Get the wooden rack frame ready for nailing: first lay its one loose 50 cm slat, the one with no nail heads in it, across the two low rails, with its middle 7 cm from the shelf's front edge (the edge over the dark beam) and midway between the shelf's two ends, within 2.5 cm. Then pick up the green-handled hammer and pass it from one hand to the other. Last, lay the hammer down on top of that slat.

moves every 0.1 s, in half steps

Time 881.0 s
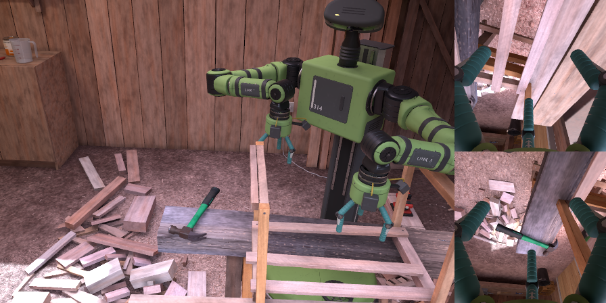C529 R542654526500600500568500426102e494607575 L585653434500600500568500427102e650611453

hold
R500494500 L500494500
R500480500e500482500 L500480500e500482500
R500462500e500464500 L500462500e500464500
R500448500e500448500 L500446500e500450500
R501442502e500444500 L501442502e497448499
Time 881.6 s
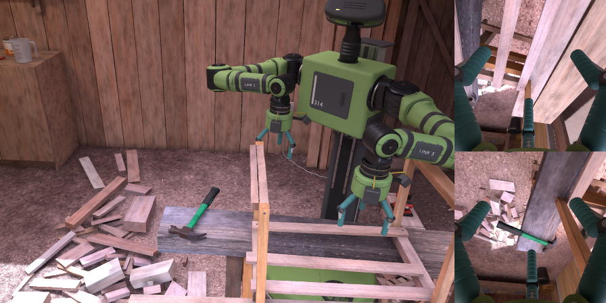C529 R542649525500600500568500426102e494602575 L585648434500600500568500427102e650606453

R500446500e500450500 L500446500e498450501
R500454500e500454500 L500456500e500452500
R499470498e500464500 L499470498e503460501
hold
L500498500
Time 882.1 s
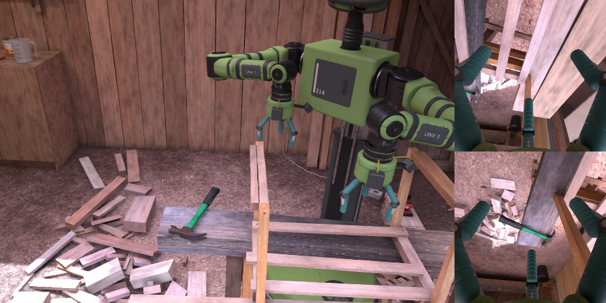C529 R542639525500600500568500427102e494592575 L585638434500600500568500426102e650596453

hold
hold
hold
hold
hold
L496504502500502500500
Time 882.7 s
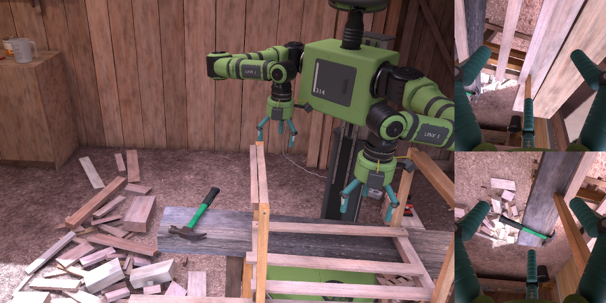C529 R542639525500600500568500426102e494592575 L585638434500600500568500426102e650596453

L489512505500508500500
L480526510500514500500e490498498
L472538516498520501500e488494497
L468546520498526501500e488490497
L466556526498532501500e480490496
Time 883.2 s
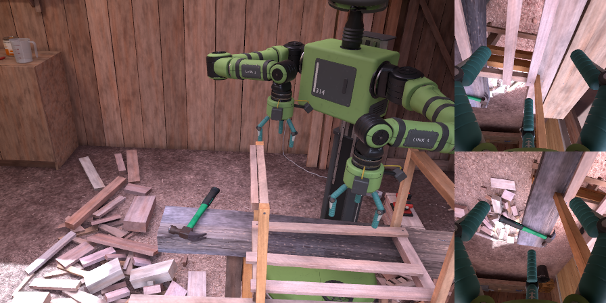C529 R542639525500600500568500426102e494592575 L579645437500600499557500418102e648596452

L467564527498536501500e480488496
L468572531499540503500e480486496
L476576532499542503500e483490497
L484578535500542500500e479488497
L492578533500540500500e479486497
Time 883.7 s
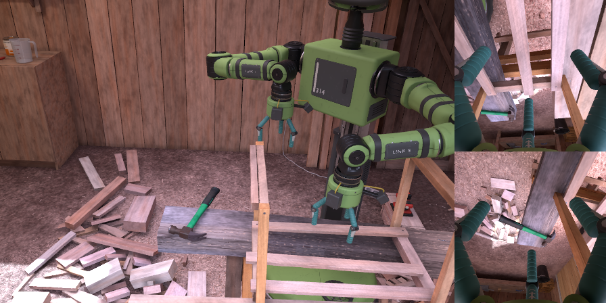C529 R542639525500600500568500426102e494592575 L573662444499600499528499404102e643593452

L502576530500538500500e483482497
Re498502501 L509570527500536500500e486482498
Re498500501 L516562523500534500500e488482499
L520554519502530499500e491484500
Re498496501 L522546514502524499500e491484500
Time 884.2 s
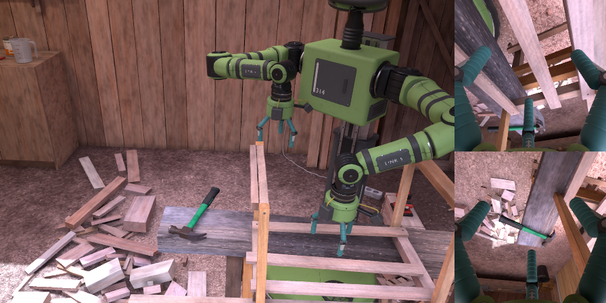C529 R542639525500600500568500426102e494592575 L576677450500600500501500400102e639590451

L520536510502518499500e491490500
L517526507500514500500e494488501
L509514505
L505506502500504500500
hold
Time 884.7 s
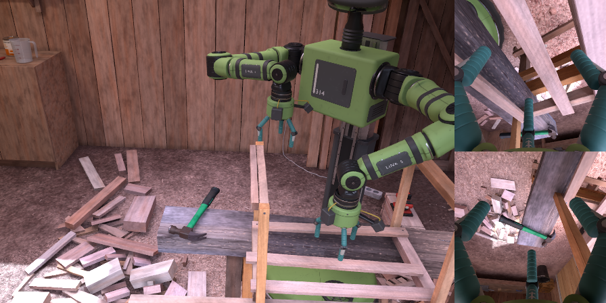C529 R542639525500600500568500426102e494592575 L579682451500600500492500400102e638587451

hold
hold
L498522501500500500482e495520498
Re499496498 L496544502e491538500
L498562501e491548500
L498564501e492552502
